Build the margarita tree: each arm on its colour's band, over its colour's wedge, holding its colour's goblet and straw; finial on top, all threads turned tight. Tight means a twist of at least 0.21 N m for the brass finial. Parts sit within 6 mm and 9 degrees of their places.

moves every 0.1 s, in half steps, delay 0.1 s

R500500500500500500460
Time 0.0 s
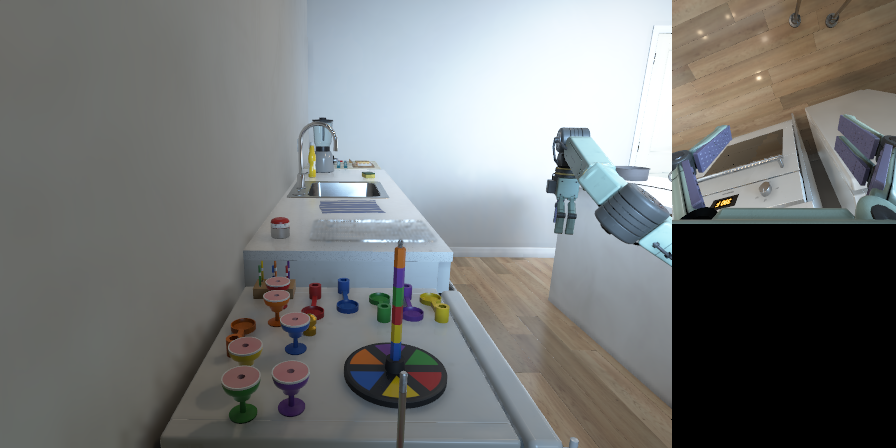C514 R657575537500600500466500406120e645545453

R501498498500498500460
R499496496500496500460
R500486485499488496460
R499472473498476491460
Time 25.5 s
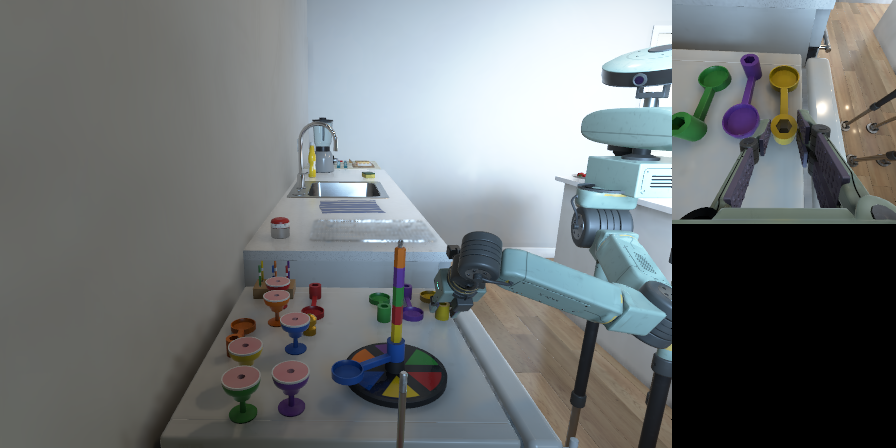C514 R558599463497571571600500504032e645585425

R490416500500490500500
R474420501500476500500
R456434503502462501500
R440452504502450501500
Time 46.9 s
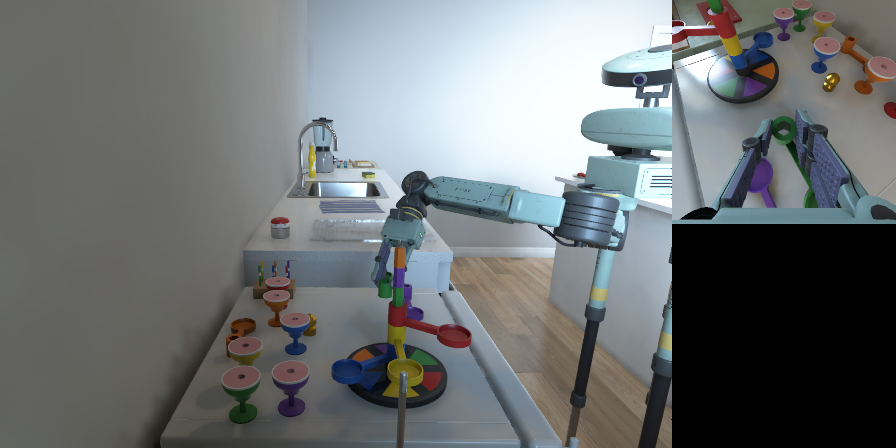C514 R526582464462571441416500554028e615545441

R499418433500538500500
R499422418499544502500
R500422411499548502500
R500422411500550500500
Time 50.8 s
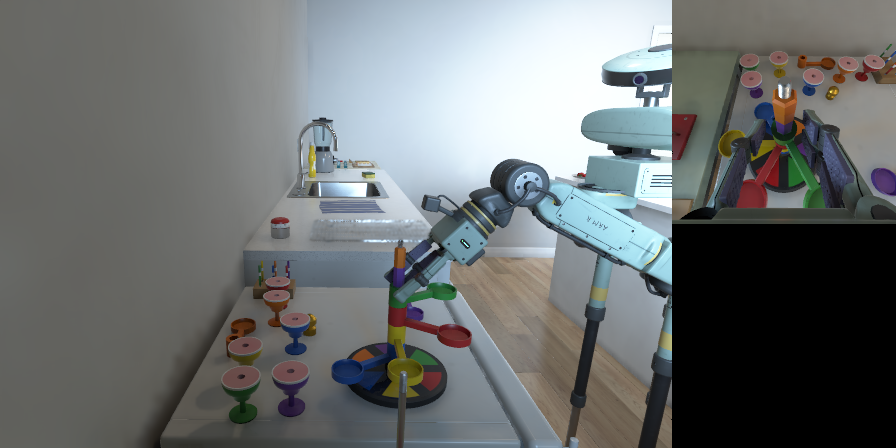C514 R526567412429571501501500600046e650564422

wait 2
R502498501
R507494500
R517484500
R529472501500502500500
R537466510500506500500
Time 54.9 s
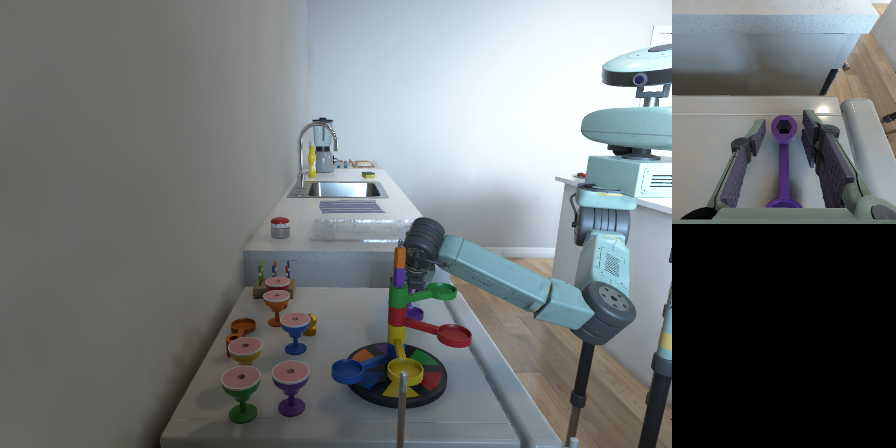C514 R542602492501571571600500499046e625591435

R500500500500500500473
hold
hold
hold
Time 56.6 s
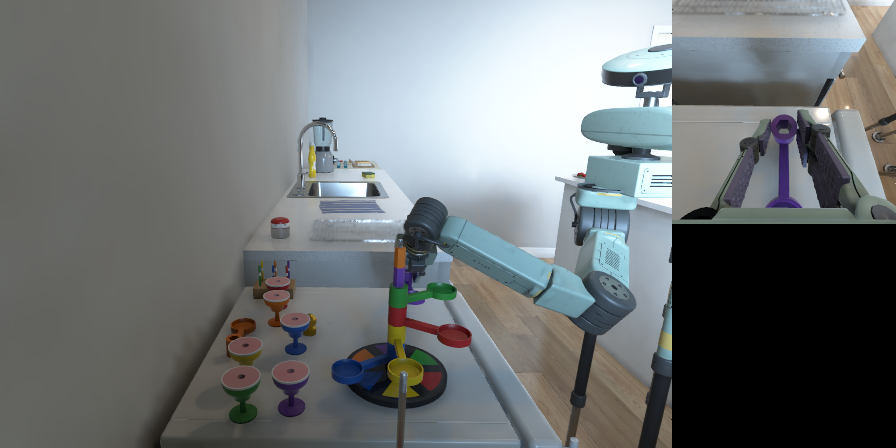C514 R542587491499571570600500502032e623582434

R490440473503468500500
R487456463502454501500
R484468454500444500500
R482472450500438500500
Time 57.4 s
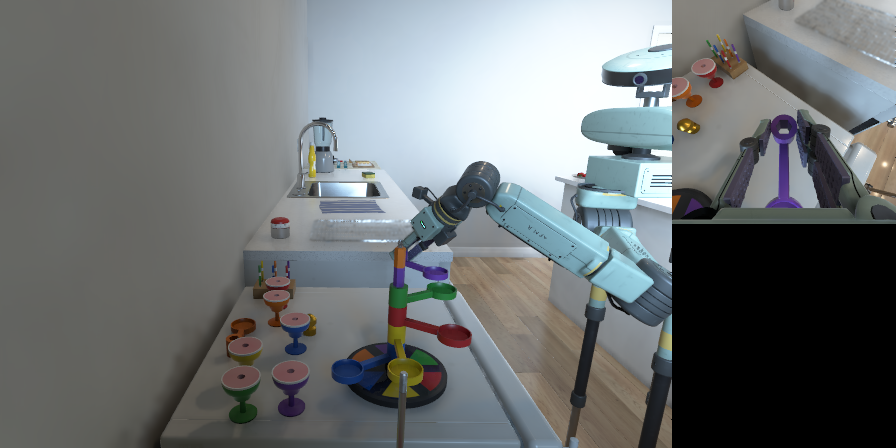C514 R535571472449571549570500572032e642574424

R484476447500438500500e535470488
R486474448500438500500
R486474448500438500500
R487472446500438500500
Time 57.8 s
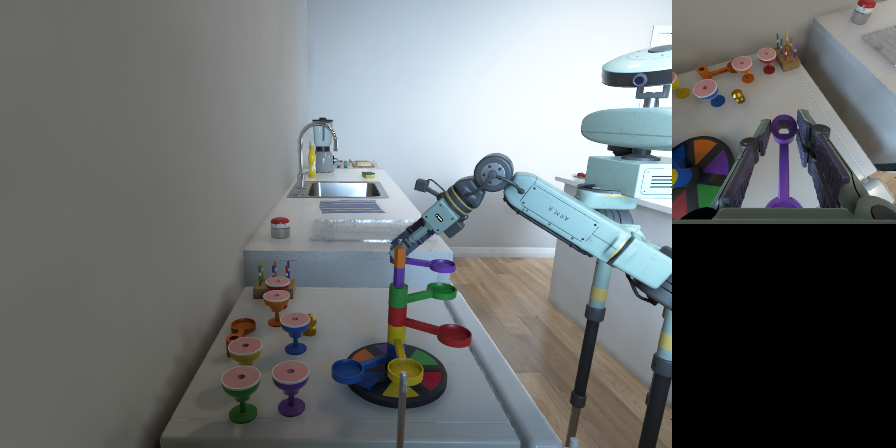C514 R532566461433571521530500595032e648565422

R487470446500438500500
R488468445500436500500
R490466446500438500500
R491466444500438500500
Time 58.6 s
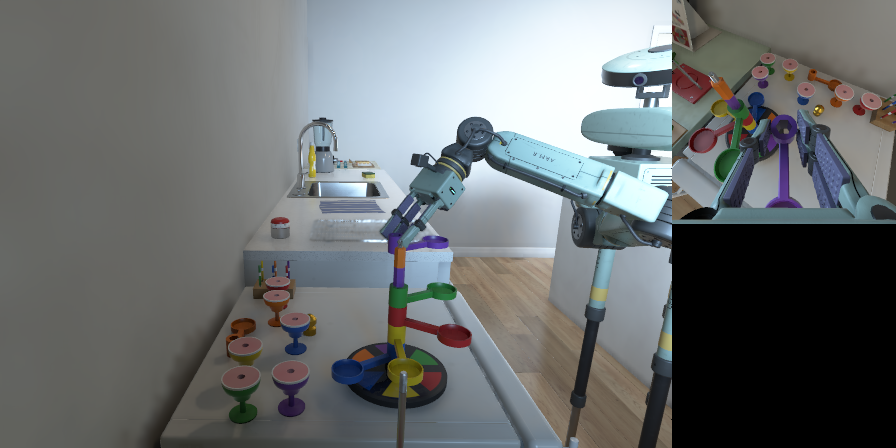C514 R528551437442571460442499582032e642538429

R491462447498438499500
R491460447498438499500
R491460447500436500500
R493462448500438500500
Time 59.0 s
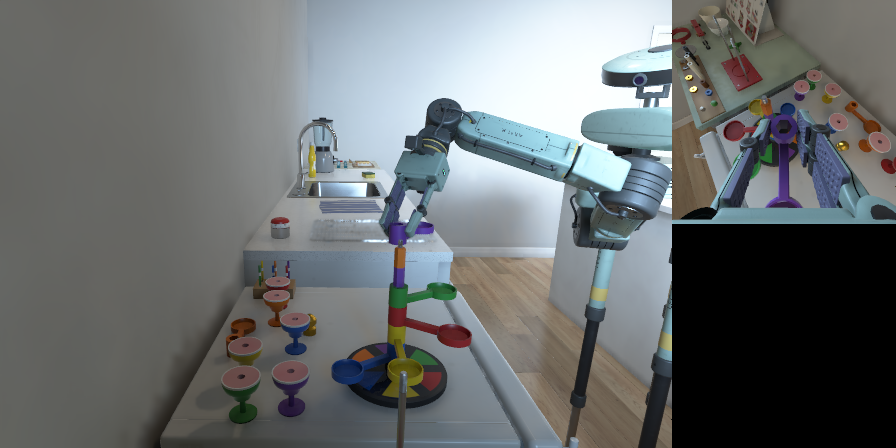C514 R526543425467571438412500547032e628528439

R492462450498440499500
R493472458498448499500
R496482465500456500500
R498498479500472500500
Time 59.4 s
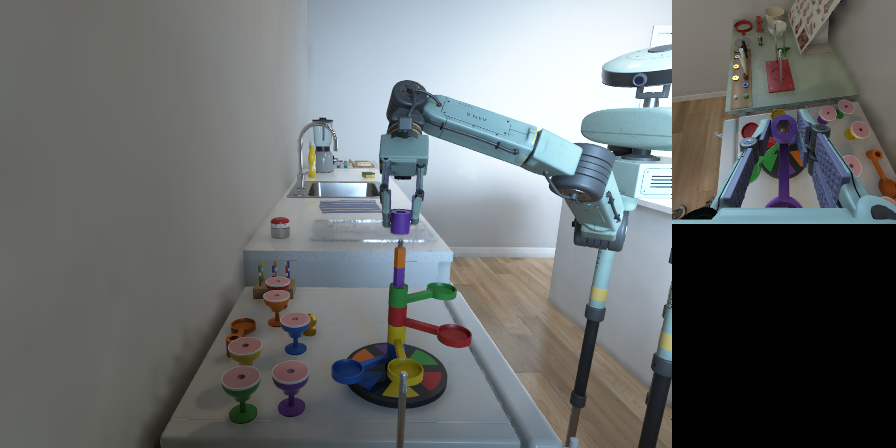C514 R524536416494571430400500509032e613525454

R498508489498484499500
R499510494
R500508497
R500504500
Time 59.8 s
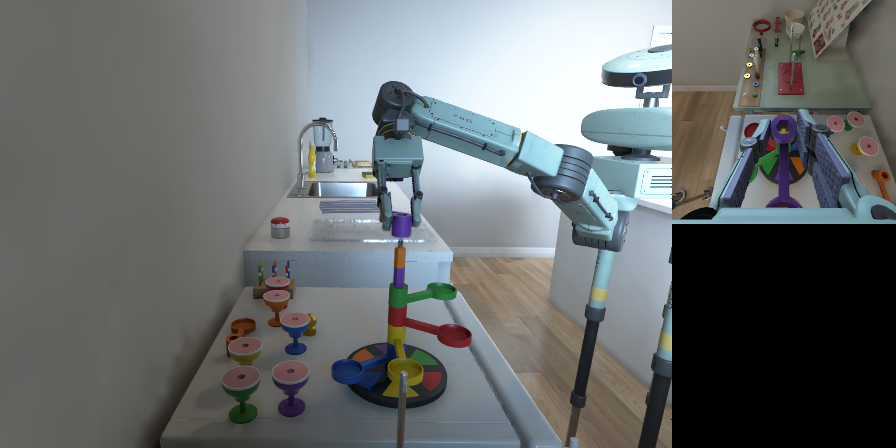C514 R524538414499570429400500502032e610526456

R500502500502500501500
hold
R500500500
hold
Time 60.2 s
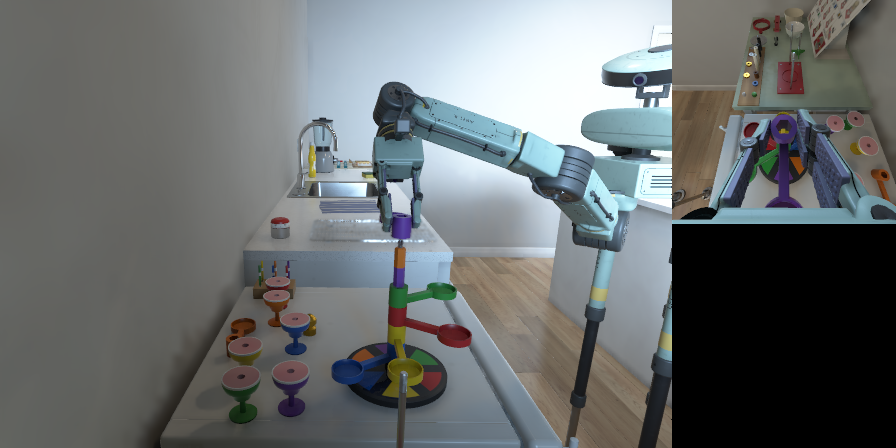C514 R524538414499571429400500502032e610526456

hold
R500502500
R500506500
R500514500
R499520502501498498500
R499524502
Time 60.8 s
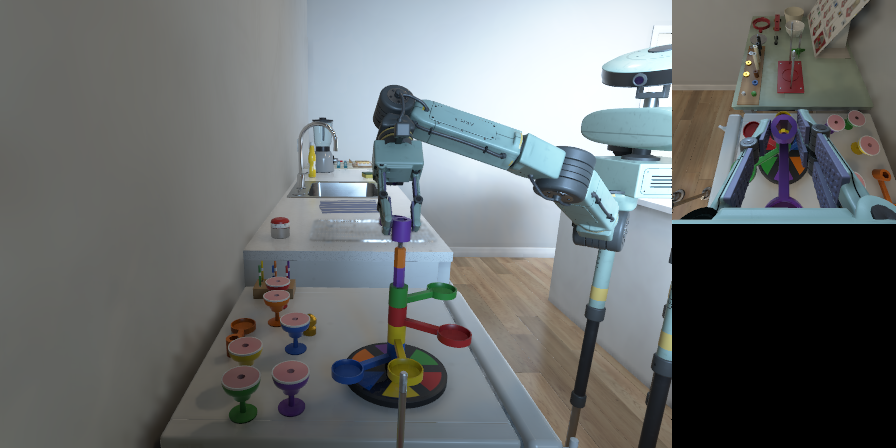C514 R524540414499571430400500501032e610527455

R499532502
R500550500
R500570500
R500572500
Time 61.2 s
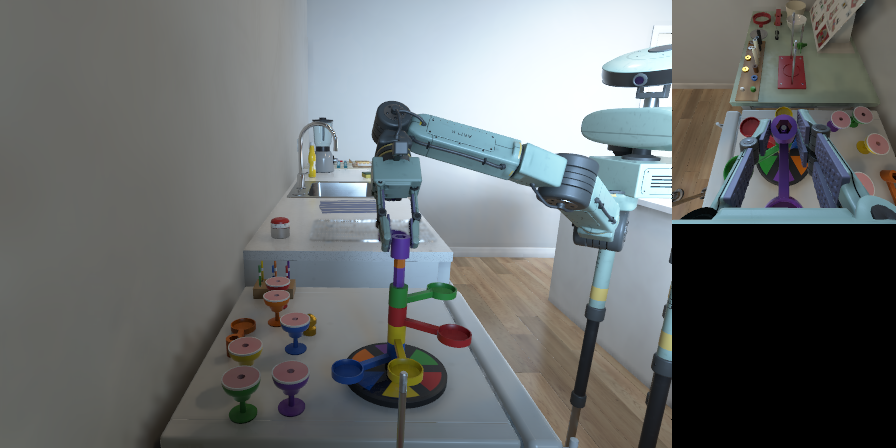C514 R524551414500571430400500501032e611531451

R500558500
R500536500e500524486
R500518500500500500513
hold
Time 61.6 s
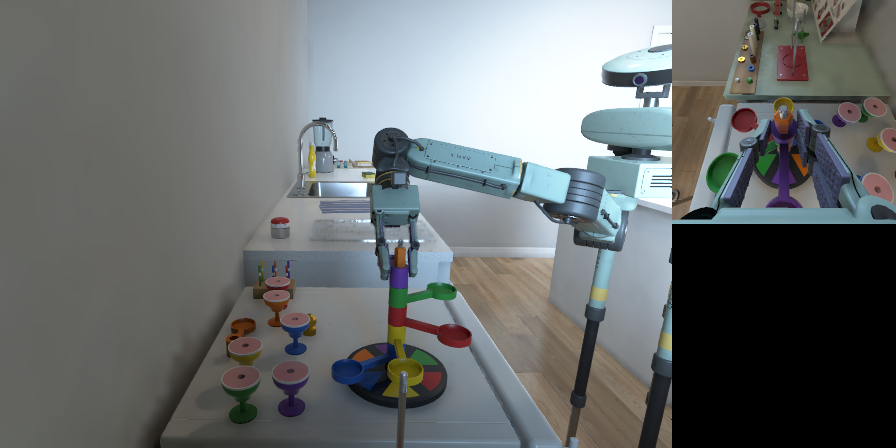C514 R524560414500571430400500501034e612536447

hold
hold
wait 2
R500498503
R501496506
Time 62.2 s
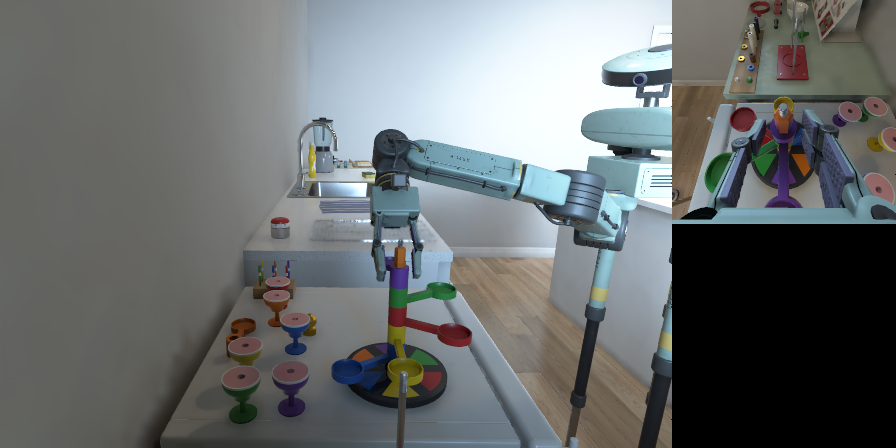C514 R524560414500571430400500501046e612536447

R500486514
R499476522
R500464532
R500452537
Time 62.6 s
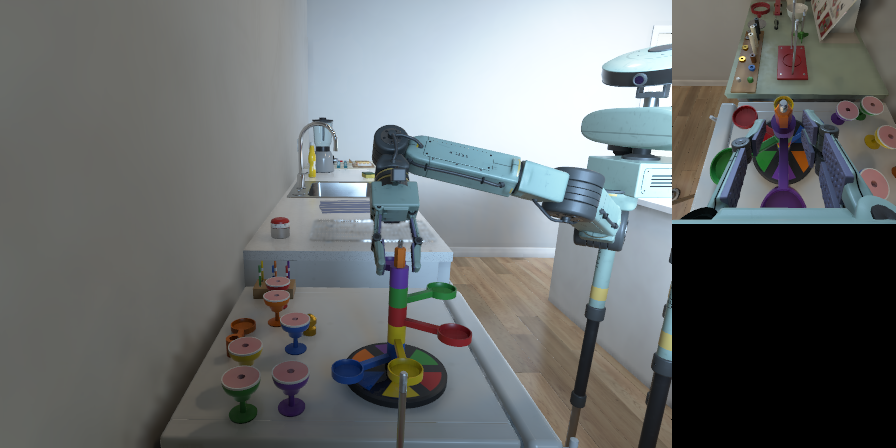C514 R524556418500571430400500501046e611533449

R500442534
R500434527
R501438513
R501446506
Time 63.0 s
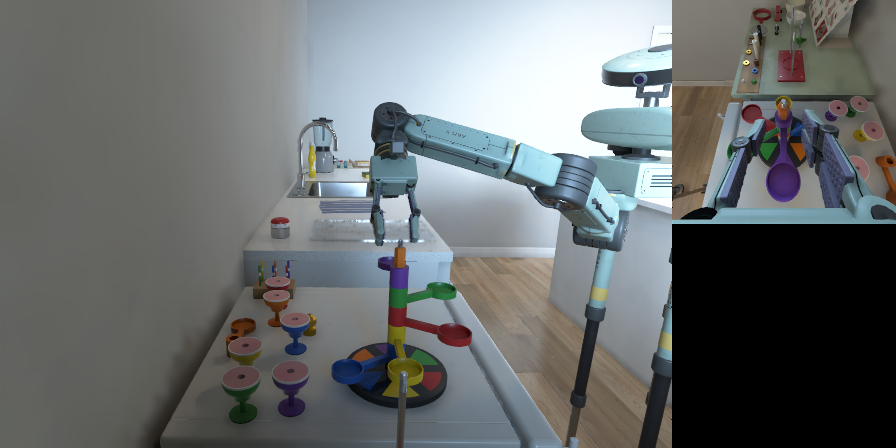C514 R524545424500571430400500501046e610529454

R500466500
R500484500
R500496500
hold
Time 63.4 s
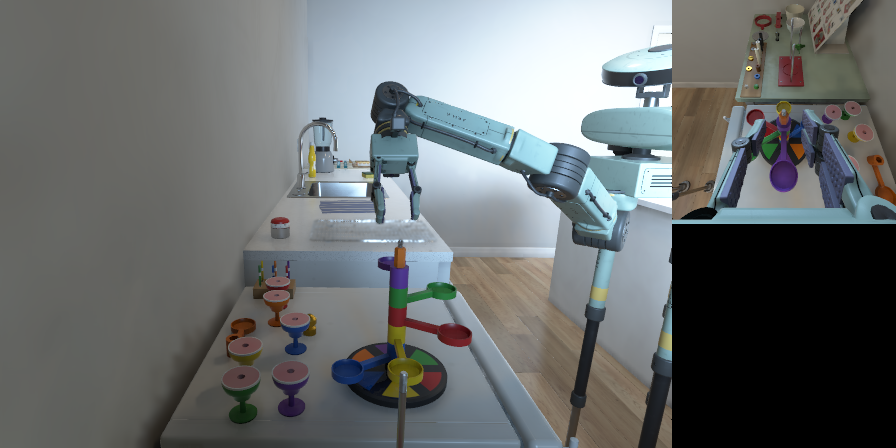C514 R524537425500571430400501501046e608525458

hold
B500501500
B503505500
B506510500
B510515500
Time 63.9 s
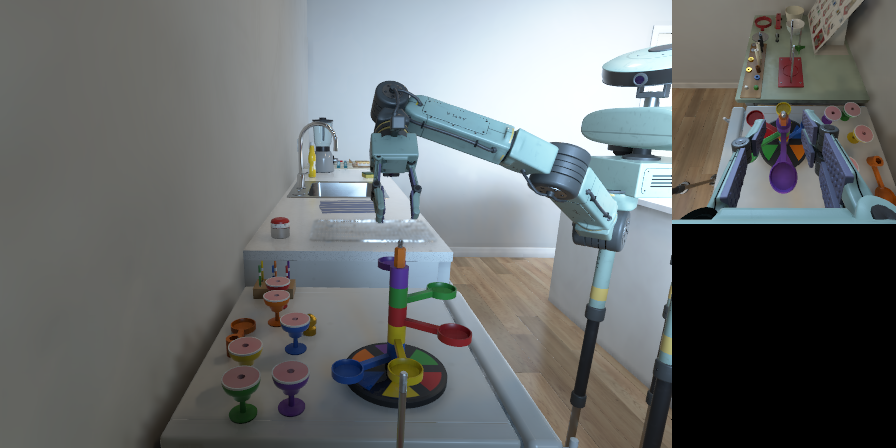C514 R523537423500571429400500501046e607525456

B513520500
B515525500
B518530500
B520533500
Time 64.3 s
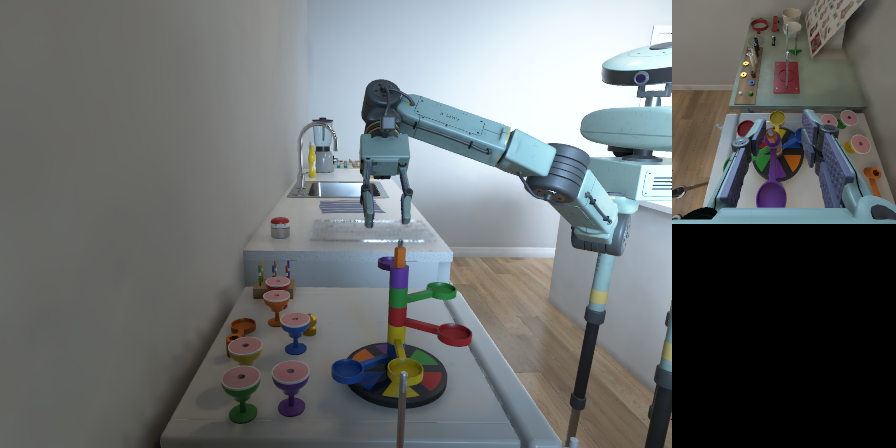C514 R517537412500571430400500501046e601525445

B522535500
B524538500
B525541500
B526543500
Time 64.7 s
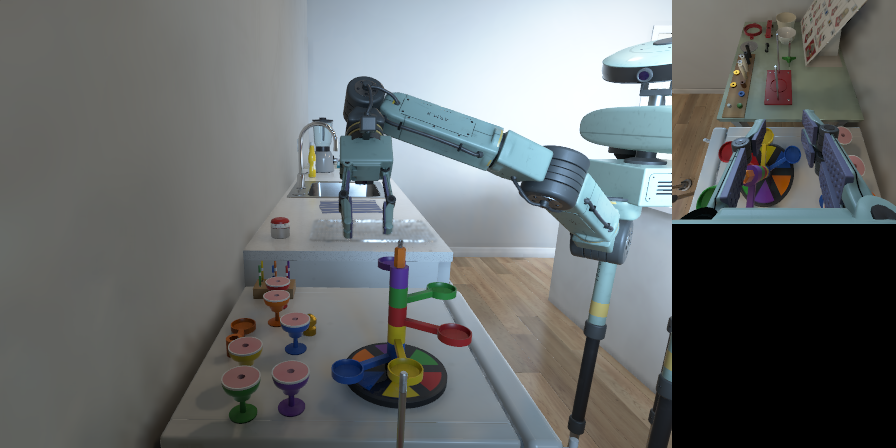C514 R507537396500571430400500501046e591525429

B527543500
B527543500
B527543500
B525541500
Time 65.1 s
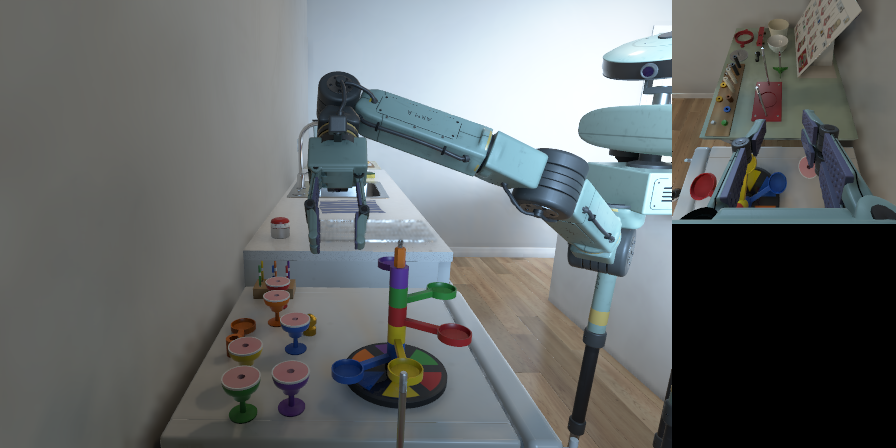C514 R495537377500571430400500501046e580525410

B524539500
B523538500
B522535500
B520531500
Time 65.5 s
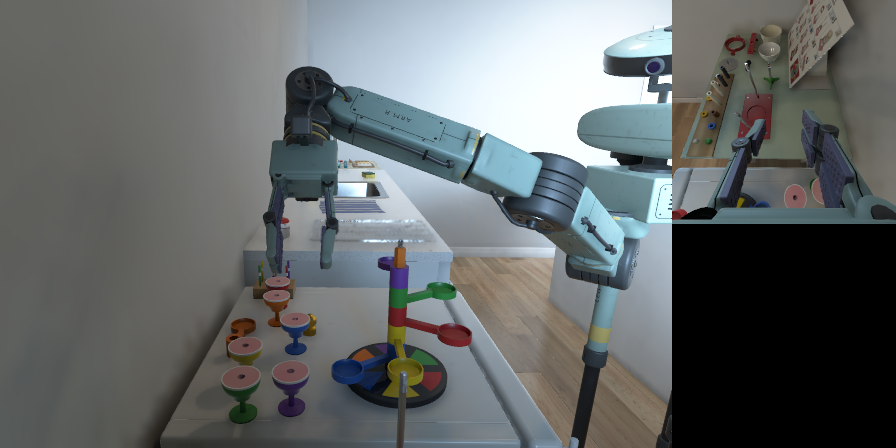C514 R487537362500571430400500501046e572525397

B517526500
B514523500
B511518500
B508513500
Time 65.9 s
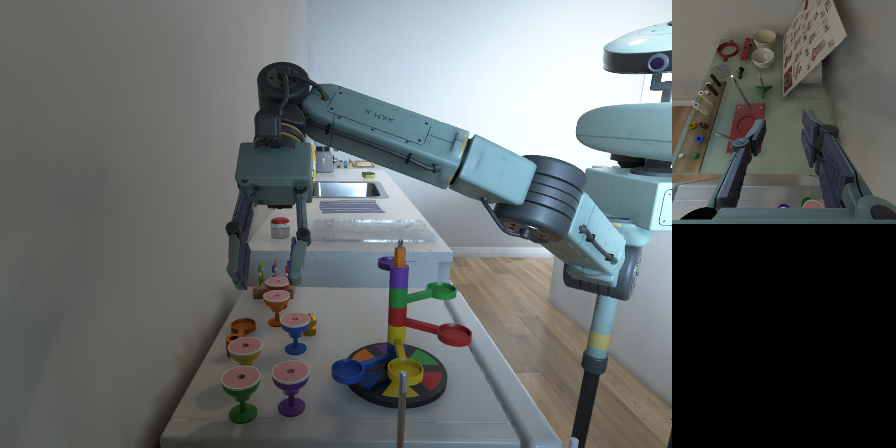C514 R480537351500571430400501501046e564525385

B505508500
hold
hold
hold
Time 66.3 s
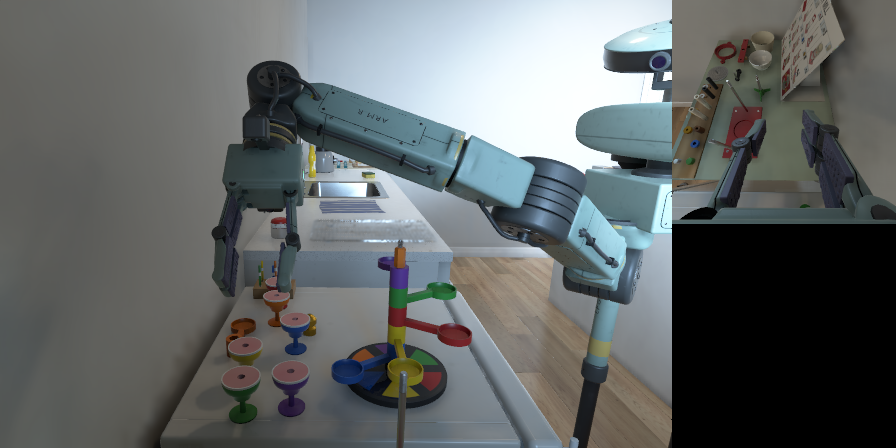C514 R478537348500571430400500501046e562525381

hold
hold
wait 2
E497500
E479500
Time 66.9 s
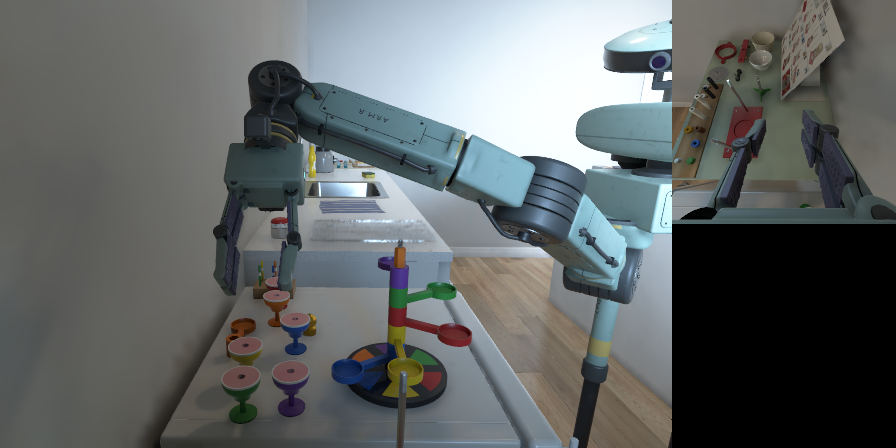C514 R478537348500571430400500501046e562525381

E449500
E415500
E392500
E385500
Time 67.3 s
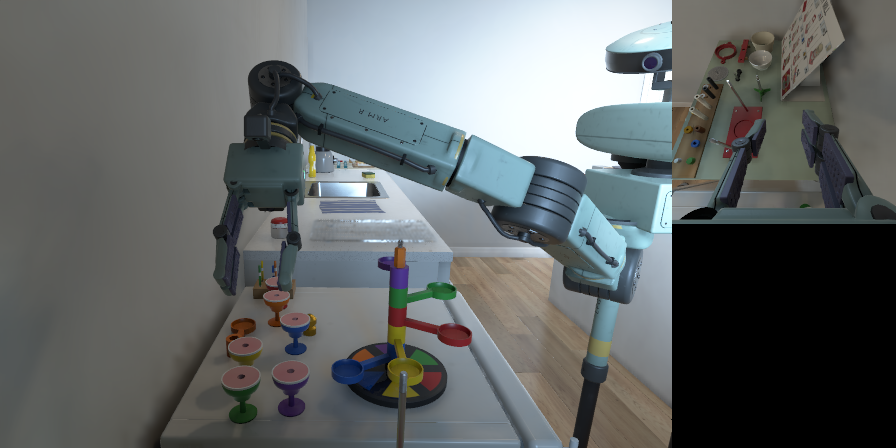C514 R478537348500571430400500501046e562525381

E399500
E431500
hold
hold
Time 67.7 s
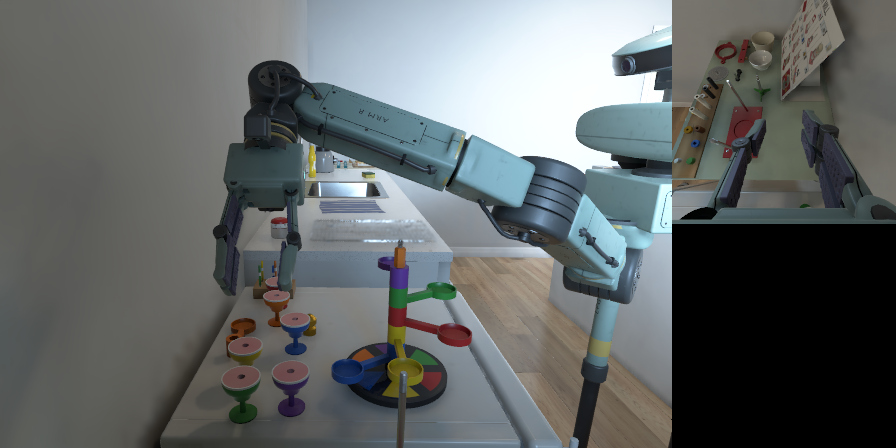C514 R478537348500571430400500501046e562525381

hold
hold
hold
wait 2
E500511
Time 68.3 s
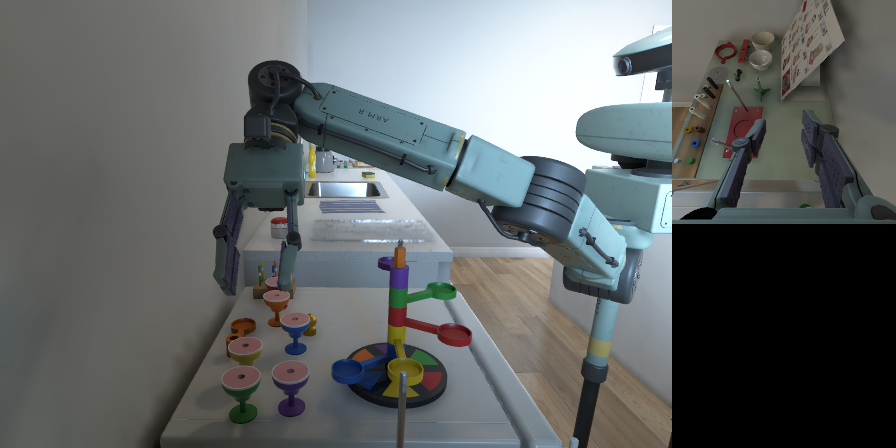C514 R478537348500571430400500501046e562525381

E500534
E500556
E500563
E500547
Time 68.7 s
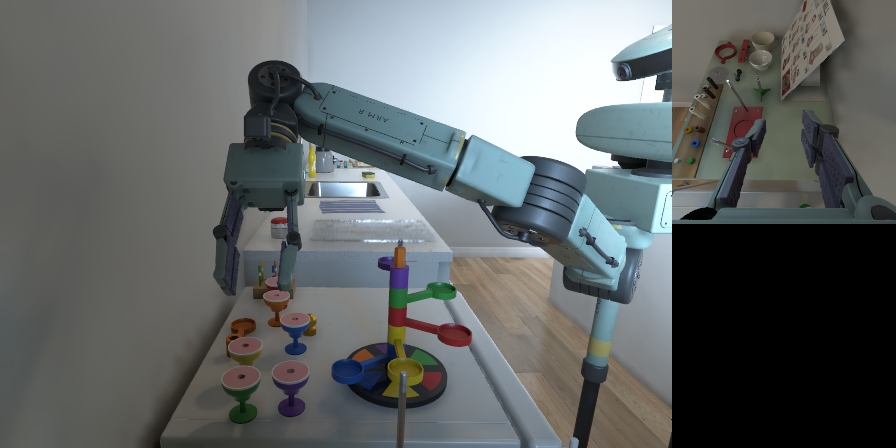C514 R478537348500571430400500501046e562525381

hold
hold
hold
hold
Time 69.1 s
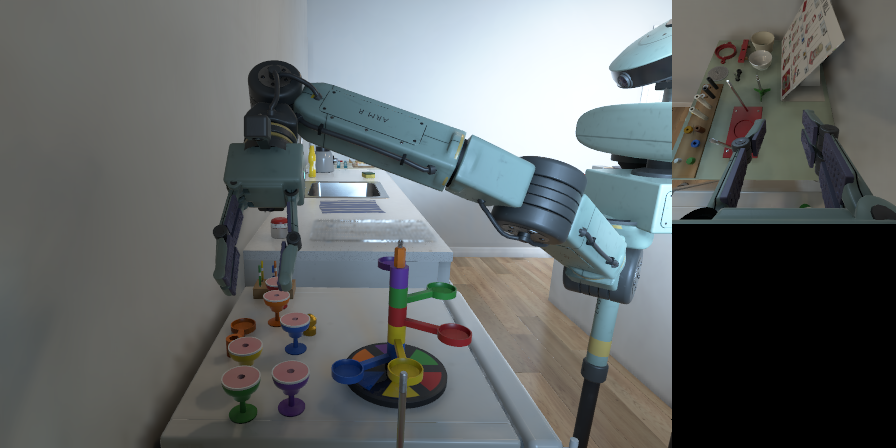C514 R478537348500571430400500501046e562525381

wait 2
R498504498500502500500
R494510496500506500500
R482528493502518500500
R465548487504532500500
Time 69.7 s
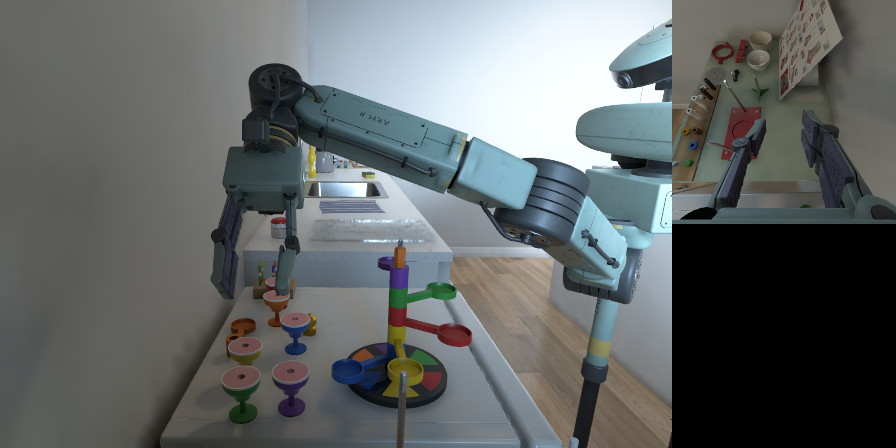C514 R476540348495571430400500507046e563526379

R453572480504546500500
R443586480504558500500
R446586494506564498500
R455578518506566498500
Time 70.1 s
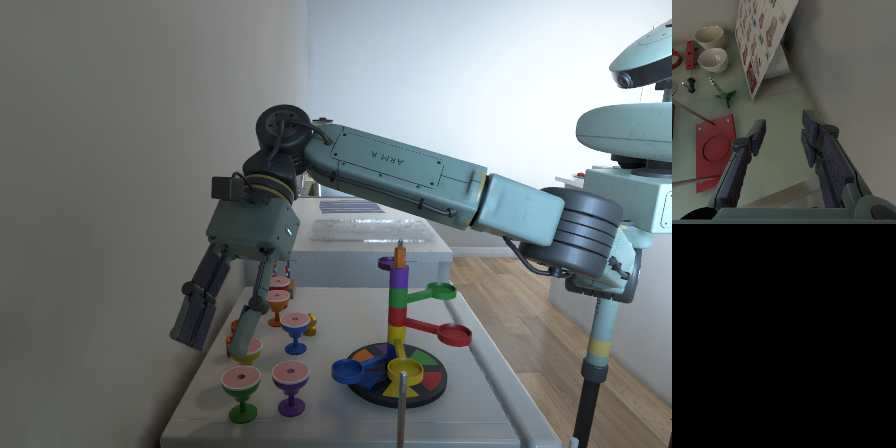C514 R465557344470574439411501545046e569535368

R474556553506566498500
R489542582506568498500
R500528602504566498500
R505526614504566496500
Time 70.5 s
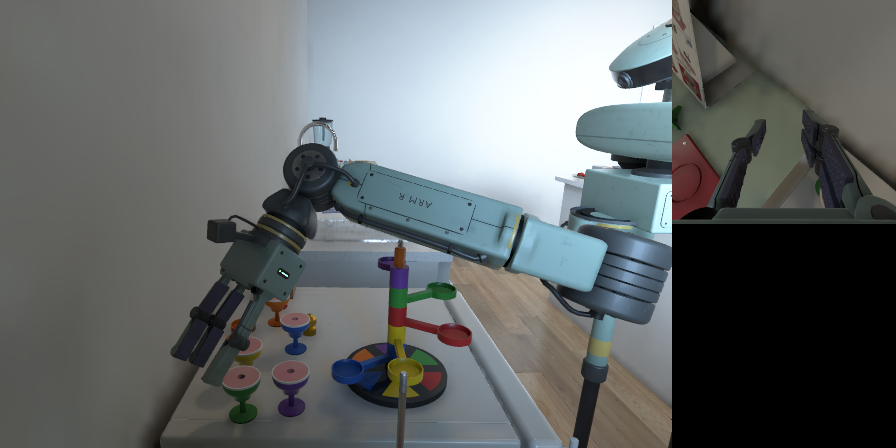C514 R462566360447576462442500581046e578543359

R507524618504566494500
R509524616504566494500
R509524616504566494500
R509524616502566494500
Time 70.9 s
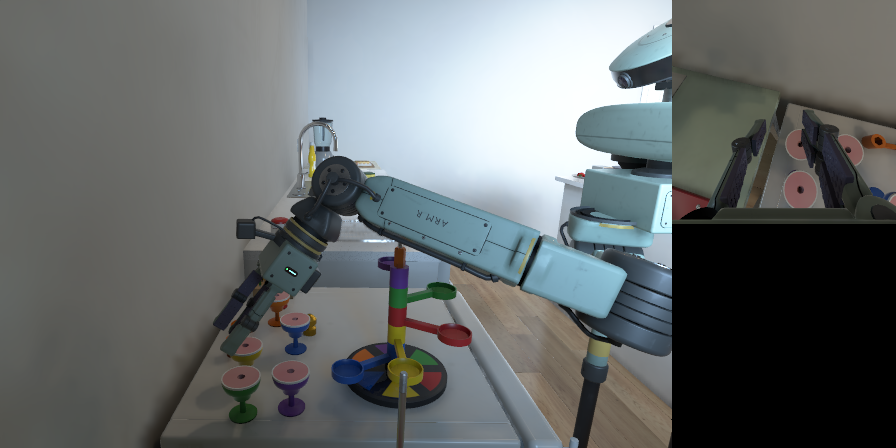C514 R464571385439579492487500599046e580549356

R509524618502566494500
R509526618500566494500e465538513
R507524614500566494500
R500526610500566494500
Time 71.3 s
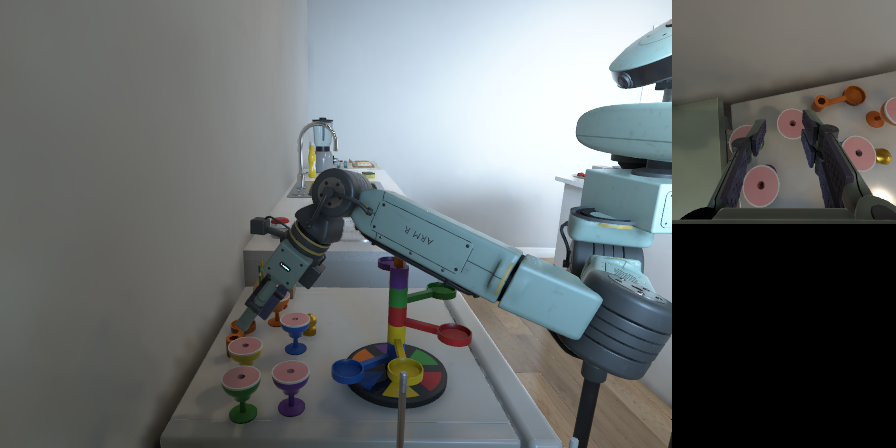C514 R465577410446582520535500594046e574557358

R480528591498564494500
R459530574496564494500
R442534548496558496500
R439536528498548498500
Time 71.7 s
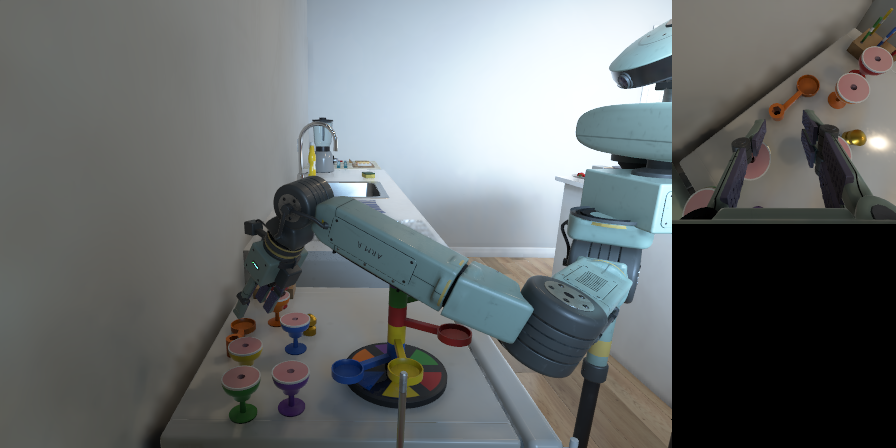C514 R460582425461584538570500572046e563561366

R453536516498534498500
R470530507498518500500
R488518500498506502500
R496508498500502502500
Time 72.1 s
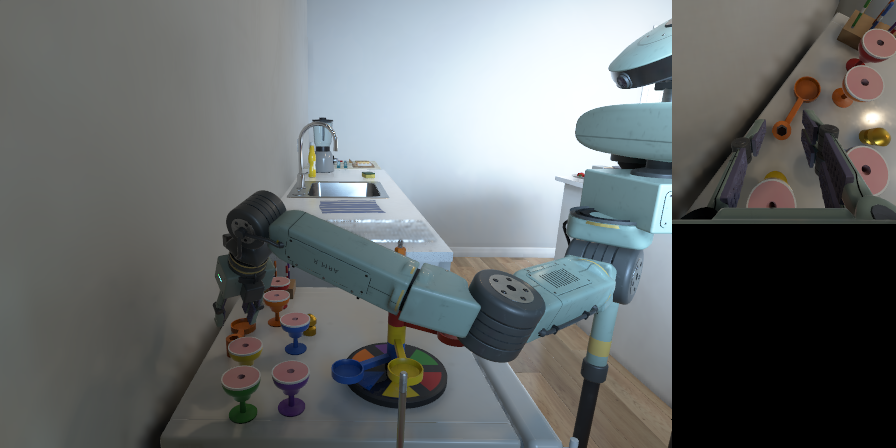C514 R451589428471585545584500555046e552563378

hold
hold
R500500500
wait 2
Re502490498
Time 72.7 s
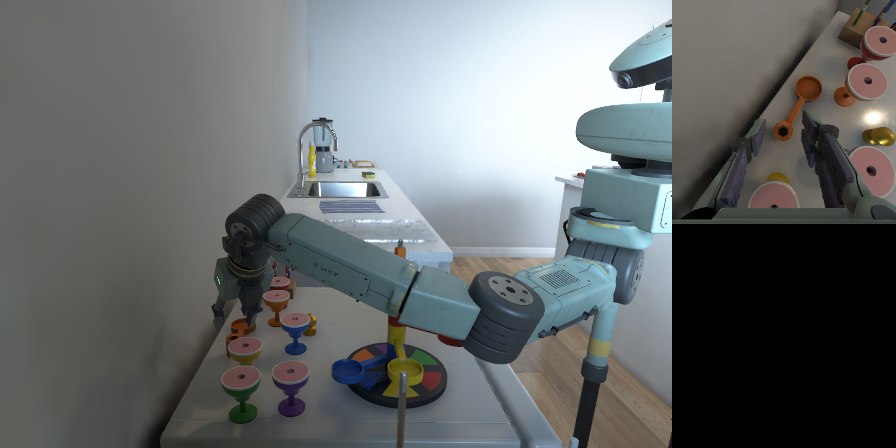C514 R450589428471585545584500554046e552564378

Re508464494
Re510444494
Re514436495
Re512442500
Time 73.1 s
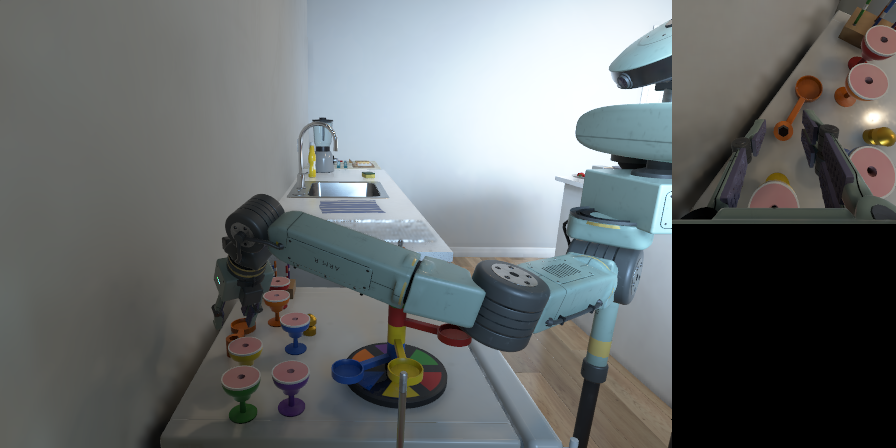C514 R450590428471585545584500554046e554554377

Re508442506
Re508442510
Re509442514
Re507446518
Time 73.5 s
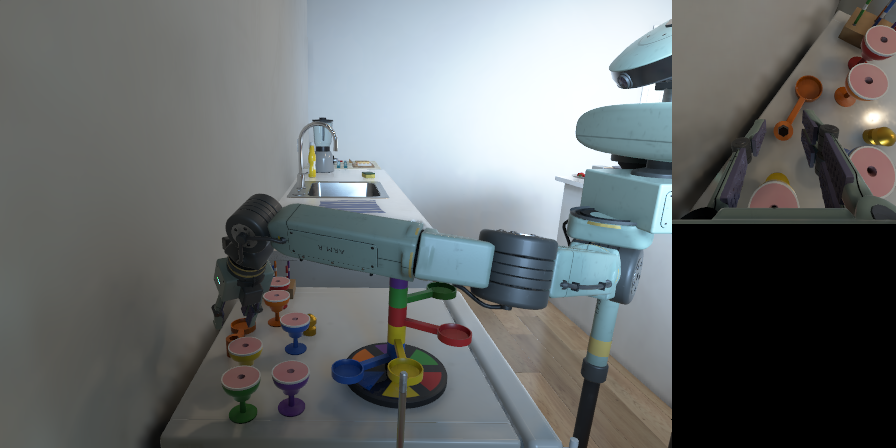C514 R450590428471585545584500555046e555545378

hold
hold
hold
hold
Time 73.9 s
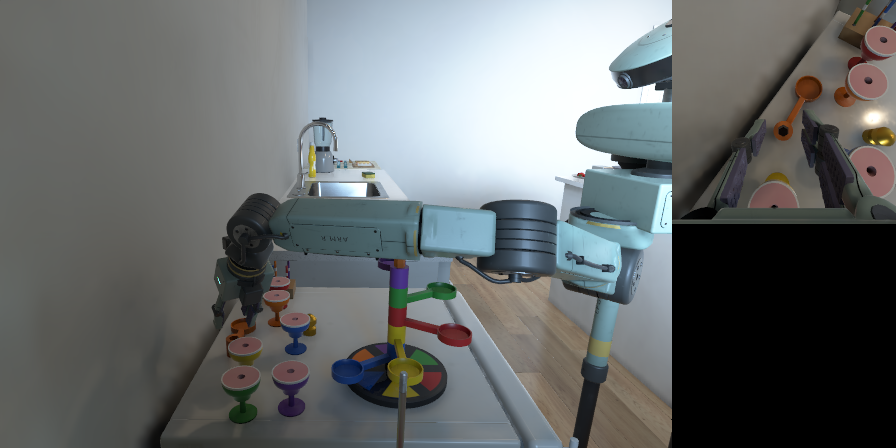C514 R450590428471585545584500555046e556538380

R500506500
R500516500
R498532500
R498544500
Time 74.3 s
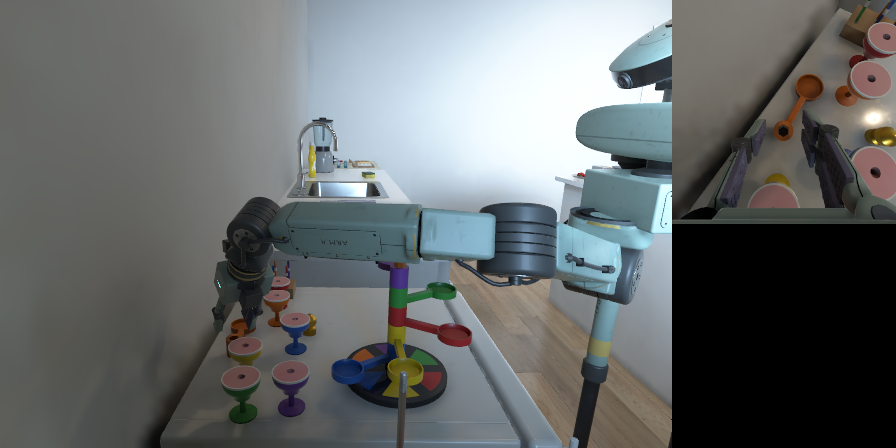C514 R450593428471585545584500555046e556539380

R500540500
R500526500
hold
hold
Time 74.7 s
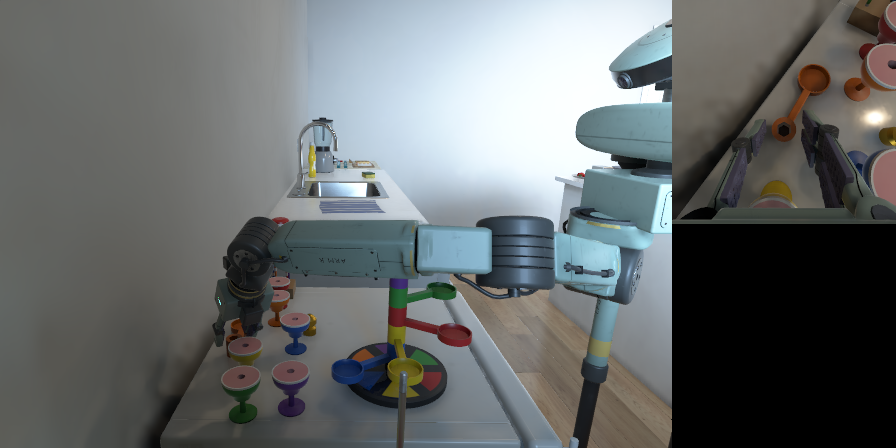C514 R450599428471585545584500554046e556542379

R500500500
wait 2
R500502500498502500500
R500506500
R500510500
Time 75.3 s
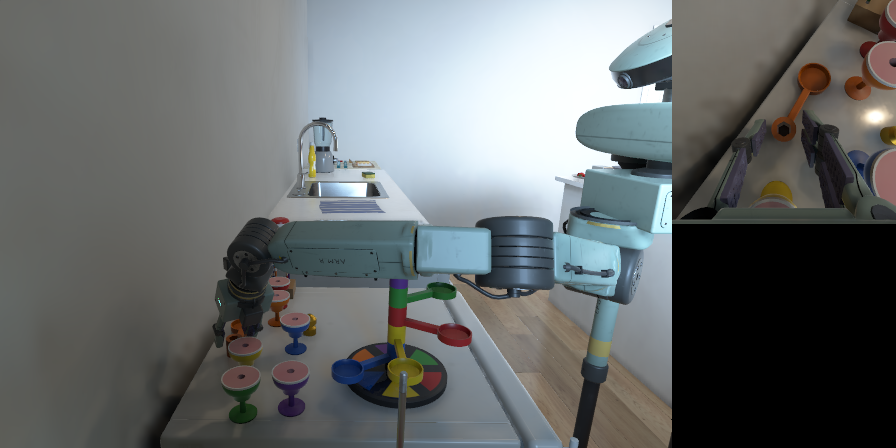C514 R450599428471585544584500554046e555542379

R500514500
R500512500
R500508500
hold
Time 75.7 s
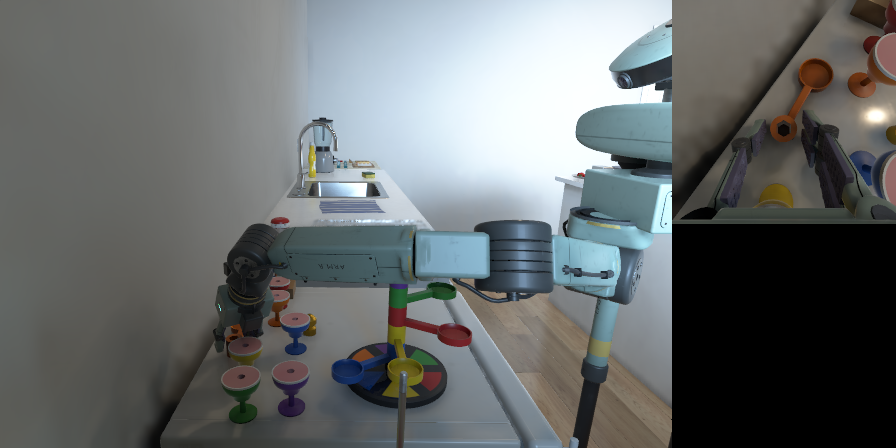C514 R450602428471585544584500554046e555543379

hold
R500500500500500500473
hold
hold
hold
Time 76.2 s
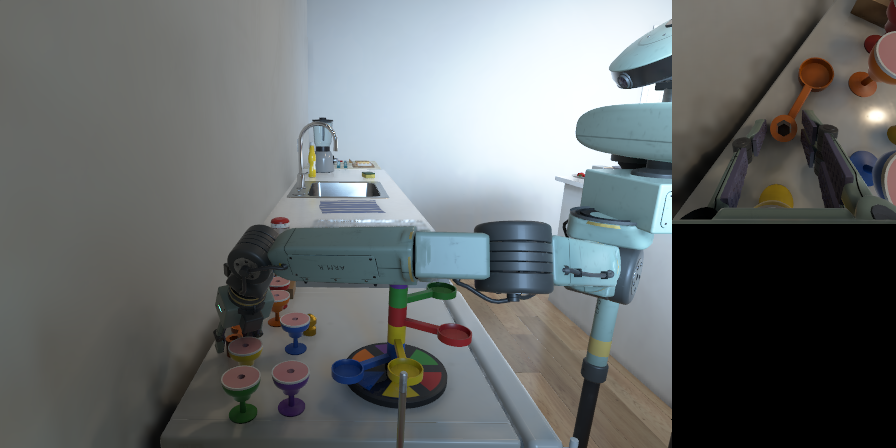C514 R450602428471585544584500554038e555543379

hold
hold
hold
hold
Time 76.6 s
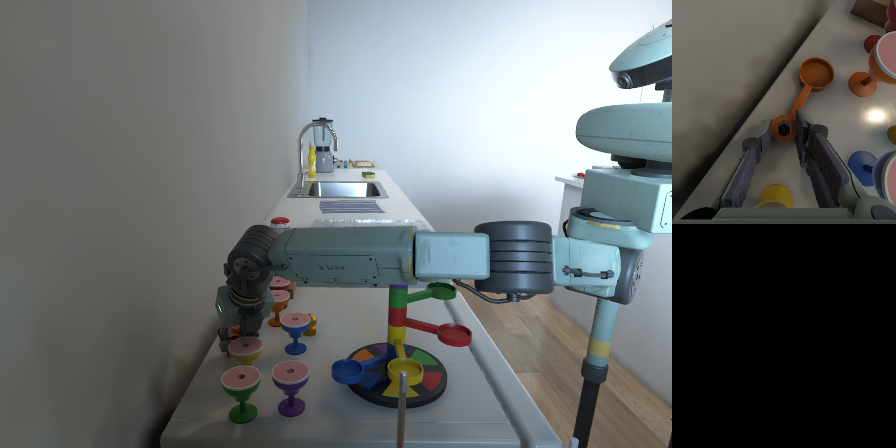C514 R450602428471585544584500554029e555543379

hold
hold
R500496500
R500488500
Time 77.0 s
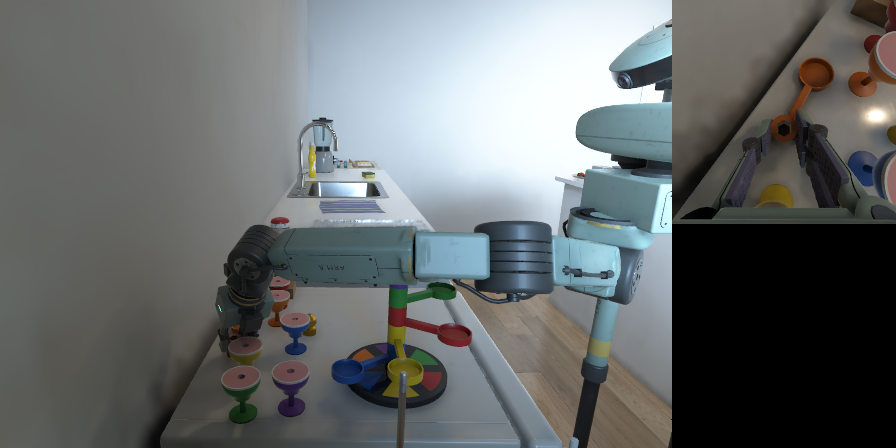C514 R450602428471585544584500554028e555543379

R500468500e502476508
R500446500e504470510
R506424502500498500500e508464508
R516412507500496498500
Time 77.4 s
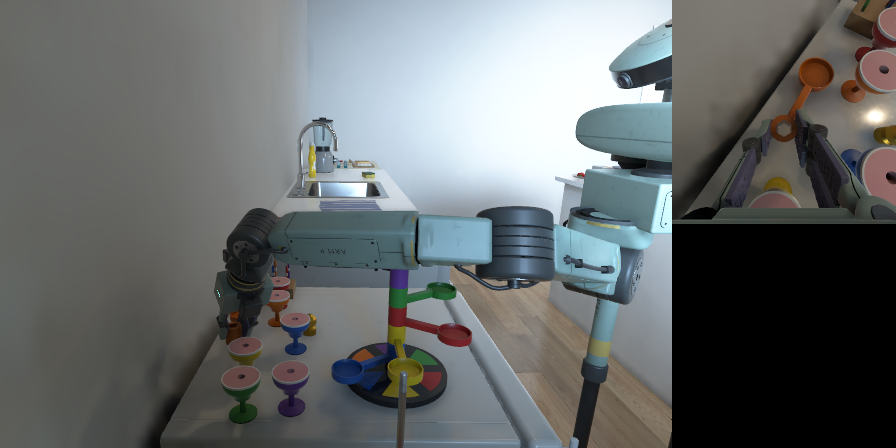C514 R451591428471585544584500554028e556538380

R537412519500494498500e530458489
R557422530500490500500e543474468
R580430541500484500500e554486452
R592438546502480498500e554494452
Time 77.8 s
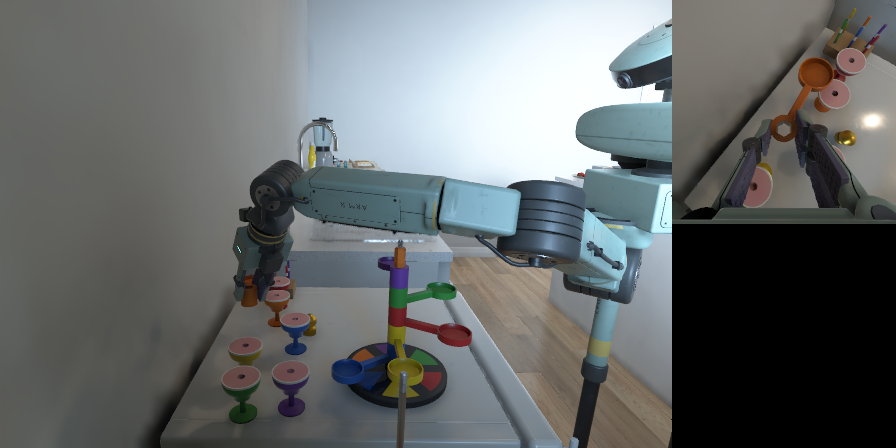C514 R462574434468585541579501561028e565531374

R600440550502480498500e548502456
R600442550502480498500e537514463
R598440552500478500500e523522471
R592440548500476500500e509514486
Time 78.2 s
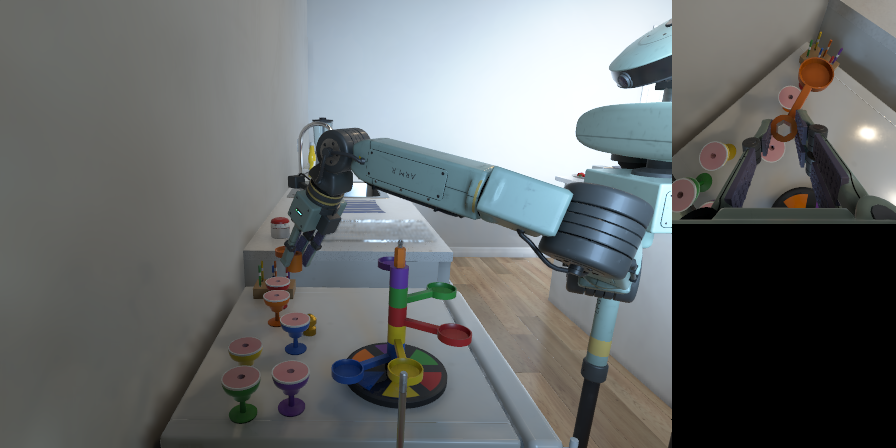C514 R481563443462585537570500572028e573531368

R578440545502468498500e500500500
R560440538502460498500e487490515
R543442526500452498500e477486525
R532444509500448498500e477482527
